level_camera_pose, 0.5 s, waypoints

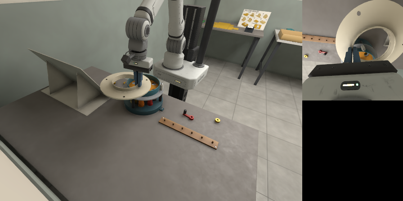R -41 355 551, 0 100 0, -94 0 33, 4. Base. Camera 578, 3 63 77, 100 -5 0
R490589388500600500406500533004 B500500500

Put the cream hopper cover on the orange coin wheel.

R501588407499600500433499574000
